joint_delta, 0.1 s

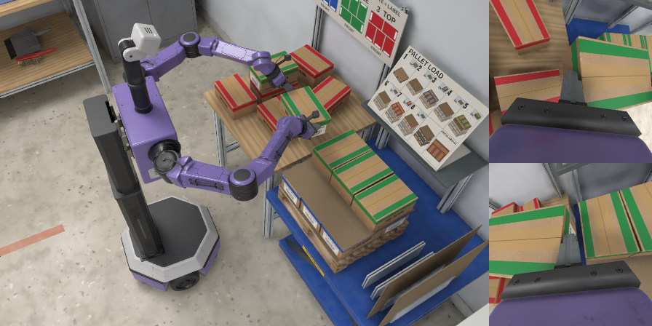R joints 107 50 70 95 54 44 44, 698 -202 287, 77 23 -60, 17 -97 -14, 0. L joints 95 25 89 75 62 61 32, 701 28 286, 57 -36 -74, -22 -93 28, 0. Torso joints 684. Base. Camera -28 -1243 1705, 22 56 -80, 93 -38 -2

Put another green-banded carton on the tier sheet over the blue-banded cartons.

R500501504505505493499500 L499500505505503493501501 B500500485
